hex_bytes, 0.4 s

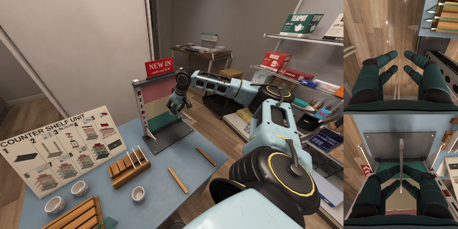R 15 398 513, -19 96 19, -80 -4 -60, 0, tips 19 -6 130, 19 7 131, -19 7 131, -19 -6 130. L -481 402 -288, 0 100 0, 76 0 64, 12, tips 19 15 131, 19 -14 131, -19 -14 131, -19 14 131. Base. Head -40 40. Camera 1385, 0 64 77, 100 0 0

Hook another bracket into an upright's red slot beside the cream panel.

76B3BD82583782B7E7FF38008008008008008008008008008008008007FE8047FD800800800E30800800800800800800800800800800800800800800800800800
